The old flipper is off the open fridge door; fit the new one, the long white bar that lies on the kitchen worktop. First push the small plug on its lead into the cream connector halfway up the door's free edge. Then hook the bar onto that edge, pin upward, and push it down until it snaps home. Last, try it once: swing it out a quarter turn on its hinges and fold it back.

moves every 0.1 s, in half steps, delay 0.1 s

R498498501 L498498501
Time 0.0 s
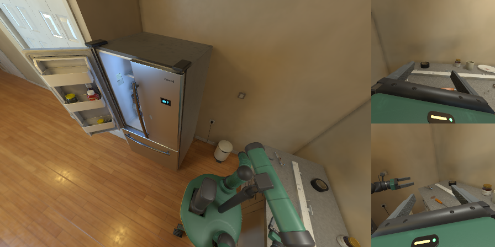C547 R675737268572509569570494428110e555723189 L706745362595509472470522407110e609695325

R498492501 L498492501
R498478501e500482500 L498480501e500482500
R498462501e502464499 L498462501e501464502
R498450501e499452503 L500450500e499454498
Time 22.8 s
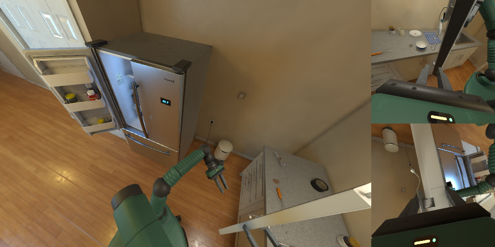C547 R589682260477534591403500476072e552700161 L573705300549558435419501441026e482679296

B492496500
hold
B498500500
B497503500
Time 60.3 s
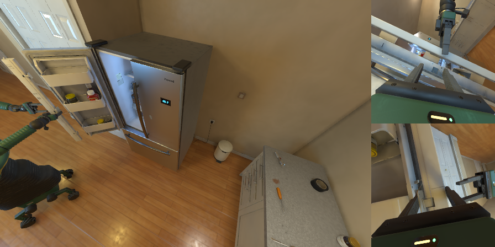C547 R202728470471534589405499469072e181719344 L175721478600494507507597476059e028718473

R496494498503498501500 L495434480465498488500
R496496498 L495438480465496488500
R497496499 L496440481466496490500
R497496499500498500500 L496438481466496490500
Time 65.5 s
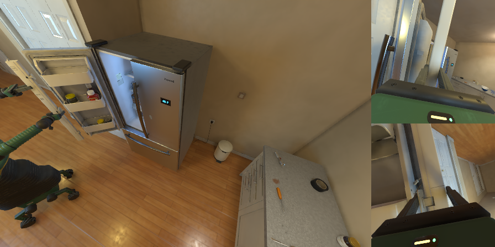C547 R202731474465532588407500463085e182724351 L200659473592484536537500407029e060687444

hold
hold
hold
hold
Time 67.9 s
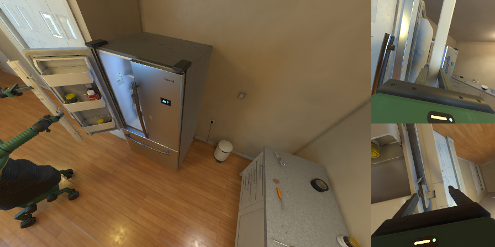C547 R207730461467535588407499465092e182720338 L200658472592484536537500407030e060687444

R484590484480514493500
R479604496478520494500
R476602495478526494500
R475600493481530495500
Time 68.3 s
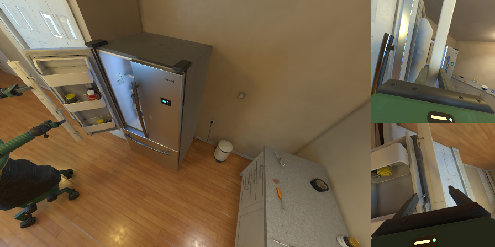C547 R205747458477546585403498474092e181717331 L200659473592485536537500407030e060687443

R476596495482532497500
R476586498486534499500
R474572499490536499500
R476562498492538498500
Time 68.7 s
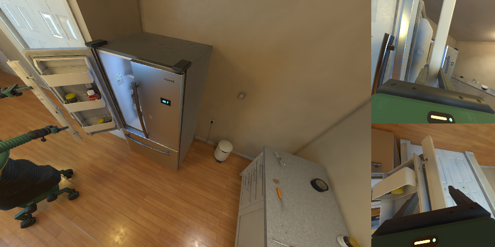C547 R200770457500558582400498501092e172704333 L200658472592483536537500407030e061688445

R476556502495538499500
R476552502497536499500
R475546501497536499500
R477538504497538499500
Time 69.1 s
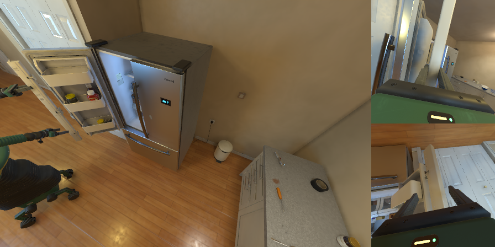C547 R196782458519560578403499525092e164697342 L199658473592484536537500407030e060687444

R480528509499538498500
R480522509500538496500
R479520508501538495500 L494484494
R480520509502538496500
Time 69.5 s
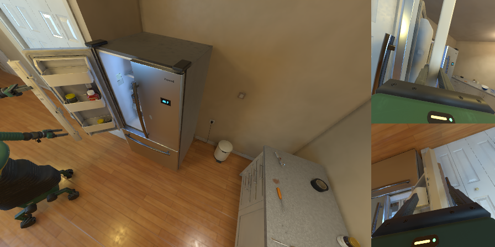C547 R192790459540560569414499551092e148691360 L199658473592484536537500407030e060687444

R480524509501538497500
R481516511501538497500 L495492496
R480508514502538496500
R482504517501538495500
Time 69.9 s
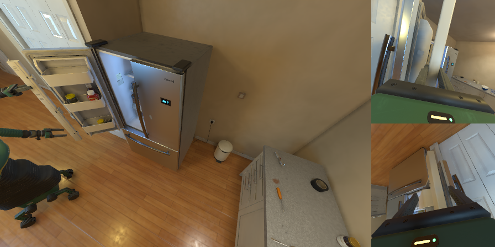C547 R188795462562557554434500575092e137696377 L199657473591482536537501407030e061688446

R484504516501538495500
R483502514502536496500
R484502512502534496500e497544546
R488502507501522497500e505534529
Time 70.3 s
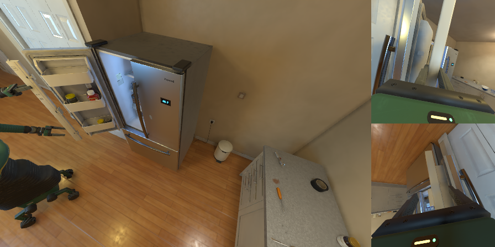C547 R186796465575555538454501589092e133701385 L199657473592483536537500407030e060687444

L500500496498500501500
hold
hold
R501496497
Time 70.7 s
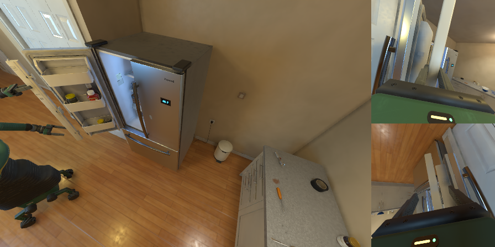C547 R184796466579554530463501593092e133705389 L199657473591481536537500407030e061688446

hold
R501496497
R503496498
R504498500 L499500498
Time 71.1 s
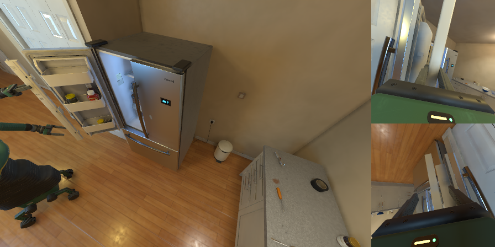C547 R185796466579554531463501593092e134705389 L199657472591481536537500407030e061688446

hold
L496486493506500494500
hold
hold
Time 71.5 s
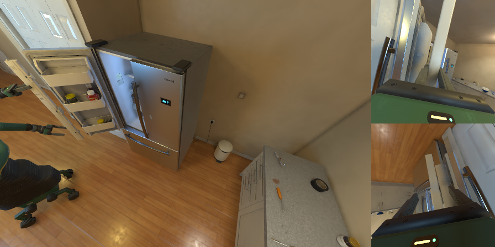C547 R185796466579554531463501593092e134705389 L199657473591480536537501407030e061689446

hold
L497486490502498496500
hold
hold
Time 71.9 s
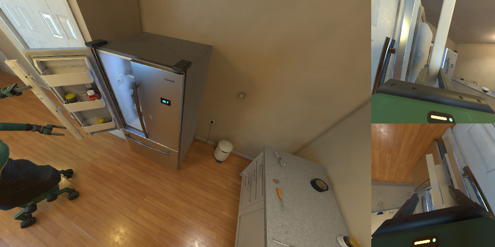C547 R185796466579554531463501593092e134705389 L199657473591480536537501407030e061688446

R522512506500500500468
R540528514
R544530516 L501500497
R535520512
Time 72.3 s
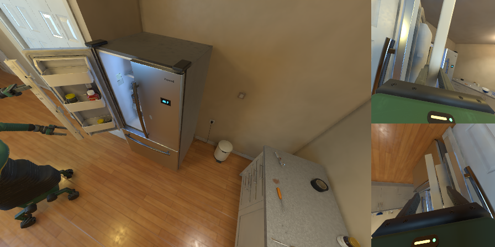C547 R191801469579554530463501593067e137711392 L199658473591482536537500407030e060687445

R515506503503500501500
hold
hold
hold
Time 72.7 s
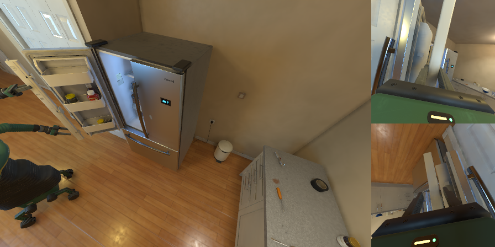C547 R194803470578554531463500593060e138712392 L199658473591481536537500407030e061688446

hold
hold
hold
R498496497
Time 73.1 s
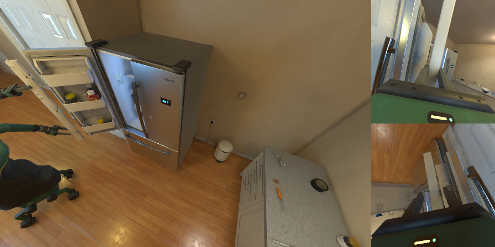C547 R194803470578554531463500593060e138712392 L200659473592483536537500407030e060687444

hold
hold
R499496498
hold
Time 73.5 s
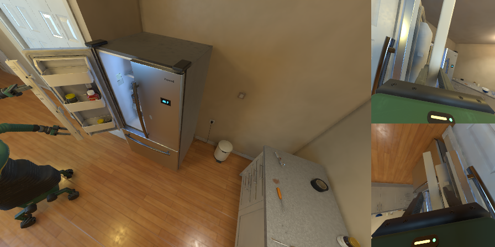C547 R194803471578554531463500593060e138712392 L199659473592483537537499407030e060687444

hold
R498496497500500500460
R499498498500500500460
R500496496500500500460
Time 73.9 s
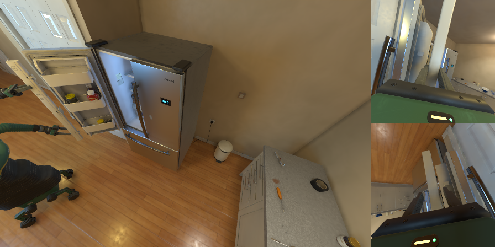C547 R194803470578554531463501593058e138712392 L199659473592483536537500407030e061688445

R498494497500500500460 L496488493504500495500
R498496497500500500470
hold
hold
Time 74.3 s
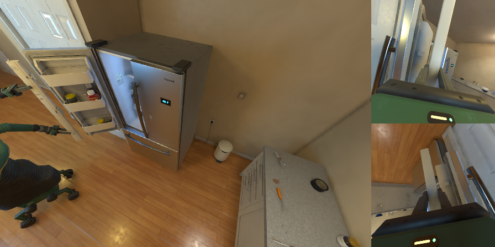C547 R194803470578554530463501593030e138712392 L199658473591482537537500407030e060688445

R500494496
hold
hold
hold
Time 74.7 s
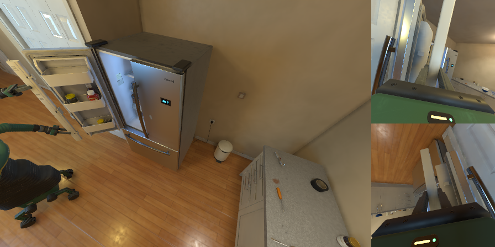C547 R194803470578554530463501593030e138712392 L199658473591482537537500407030e060688445

R499492514 L497490511
R498490533502500499500 L495486528
R496490541 L494486538503500498500
R496490541 L493486539
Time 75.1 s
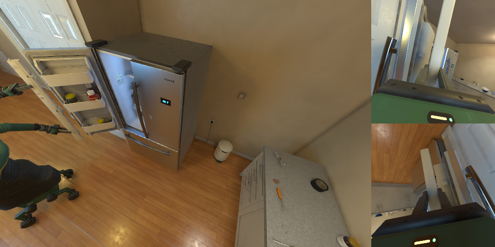C547 R194802474578554530464500593030e138714394 L199657476591482536537500407030e061688446

R498490540501498497500 L493484536
R503490537 L498486533
R512494532 L509490527
R518498527 L517494522
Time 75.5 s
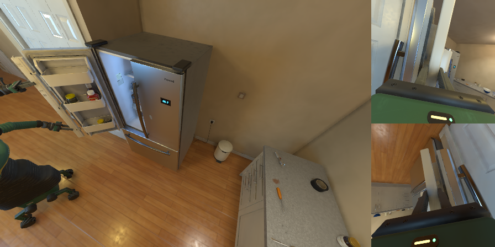C547 R194801484578554531463500593030e137720397 L198656485591481536537500407030e062690448

R515498514 L514494508
L503492498
hold
hold
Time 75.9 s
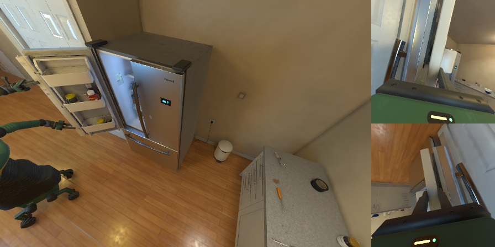C547 R197802488578554531463500593030e138724399 L201656489591481536537500407030e065691449

hold
R503498498502500499500 L505492497
R510498501 L508492498
R513498502 L511490498
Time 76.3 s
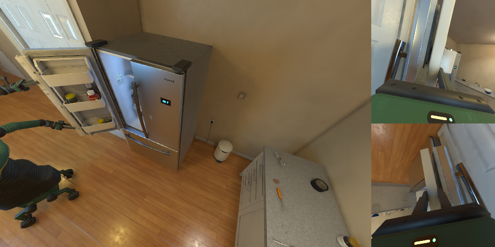C547 R198801488578554531463500593030e139724399 L202656489591481536537500407030e066691449

R512498500 L511490498
R508498498
L502492496
R502500496 L502492496
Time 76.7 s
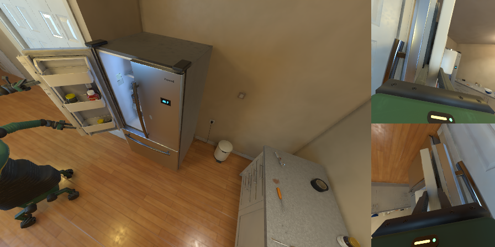C547 R200801489579553531463500593030e139725399 L203656490591481536537500407030e068692449

hold
R501500497
hold
hold
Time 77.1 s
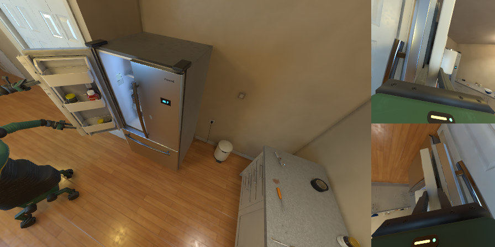C547 R200801489579553532463500593030e139725399 L203656490591481536537500407030e068692449

R501502495 L502494496
R502506496 L501498495
R501508497 L502502496
R500510496 L501502497
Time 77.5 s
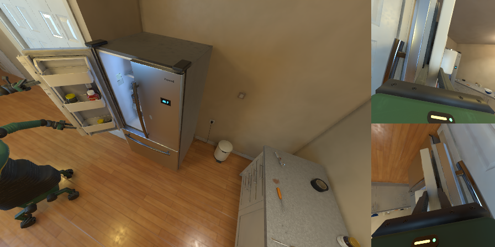C547 R200802489579553532463500593030e139726400 L203656490591481536537500407030e068692450

R499510494 L501502497
R500510496 L501502495502502499500
R500510496 L501504495
R497510495 L500504496
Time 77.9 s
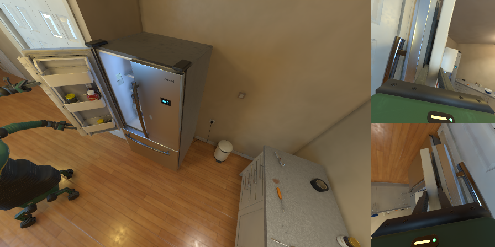C547 R200804489579553531463500593030e139727400 L203658490591481536537500407030e067693451

R497508495 L500500496502500499500
hold
hold
hold
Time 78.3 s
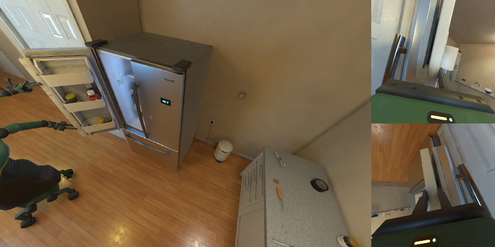C547 R200805489579553532463500593030e139728401 L203660490591481536537500407030e067694453

R500504496 L499496494
R499508494 L499500494
R499510494 L499502494
R497510495 L497502495
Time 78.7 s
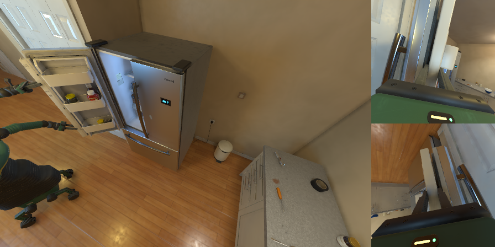C547 R200806489579553532463500593030e139728401 L203661490591481536537500407030e066695454

L497498495
hold
hold
hold
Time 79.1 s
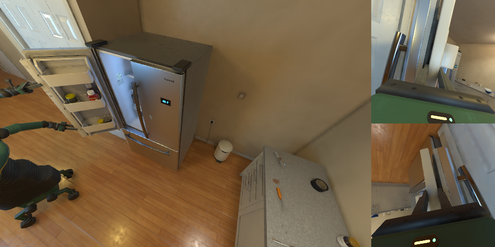C547 R200807489579553531463500593030e139729401 L203662490591480536537500407030e066695455

R498502497
R498504497 L499496494
R498508497 L499500494
R498510497 L499504494
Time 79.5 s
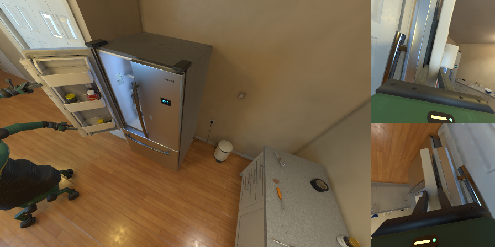C547 R200807489579552532463500593030e139729401 L203662490591480536537500407030e066696455

R497512495
hold
hold
hold
R496516498 L500508496
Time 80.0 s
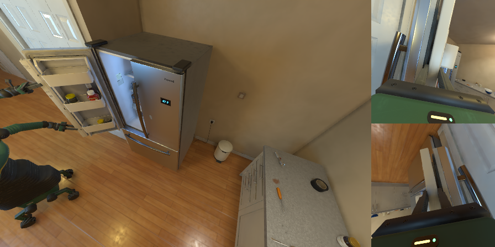C547 R200807489579552532463500593030e139729401 L203662490591480536537500407030e066696456

R496518498 L500512496
R495524496 L500516496
R495526496 L500520496
R494528497
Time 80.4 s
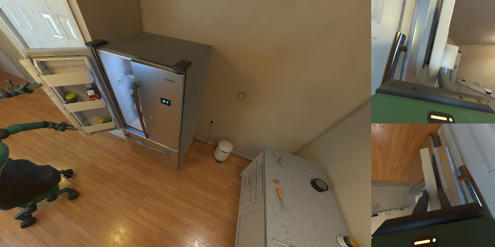C547 R200807489580551532463500593030e139730401 L203662490591479536537500407030e067697457

hold
R491522496 L498514497
R491516496 L498508497
R492510498 L498502497
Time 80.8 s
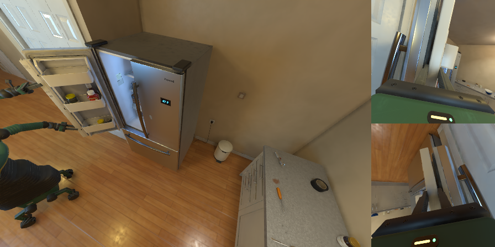C547 R200807489580551532463500593030e139730402 L203662490591479536537500407030e067697457

R494504497 L495496496
hold
R495504496
hold
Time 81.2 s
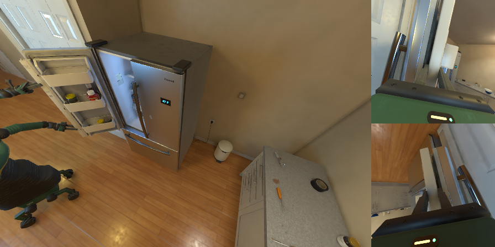C547 R200807489580551532463500593030e139730401 L203662490591479536537500407030e066696456

hold
hold
R497500495 L494496494499500503525
R496496493 L494494494
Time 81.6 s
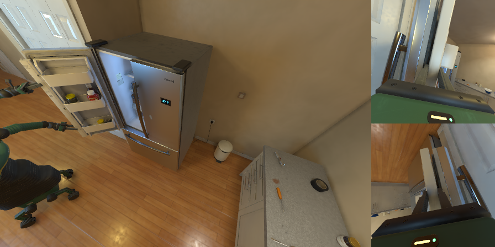C547 R200807489580552532463500593030e139729401 L203662490591480536537500407030e066695455

R497494495 L496496493
R499490498
R502486499
R501484497
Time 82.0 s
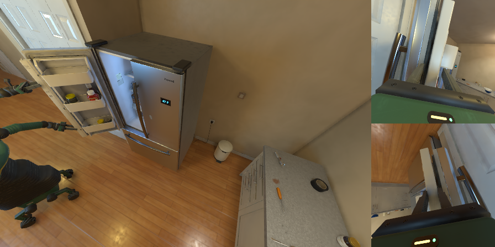C547 R199807489579552532463500593030e139728401 L203661490591481536537500407055e065695454

hold
hold
hold
R500492496
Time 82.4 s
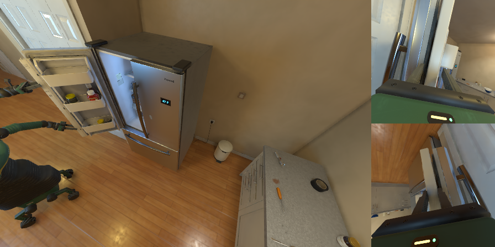C547 R199806489579553532463500593030e139728401 L203661490591481536537500407055e065694454

hold
hold
R497490495 L498496492
L499494491
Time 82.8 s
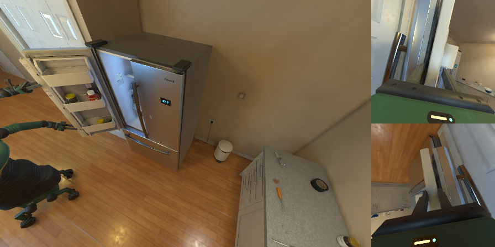C547 R199806489579553532463500593030e139727400 L203661490591481536537500407055e065694454

L499494491
R500494496
hold
hold
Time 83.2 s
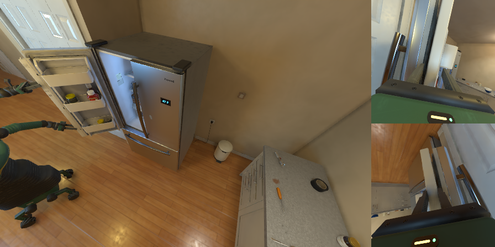C547 R199805489579553531463500593030e139727400 L203661489591481536537500407055e066694453

hold
R500498496
R501502497
R501504497 L500498496
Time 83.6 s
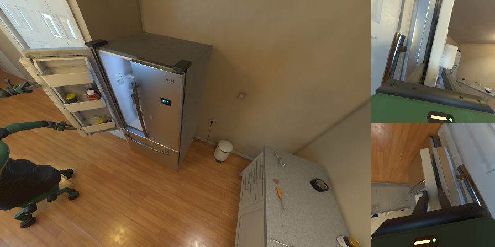C547 R200806489579553531463500593030e139728401 L203661489591481536537500407055e066694453

R498502497
R497500495
hold
hold
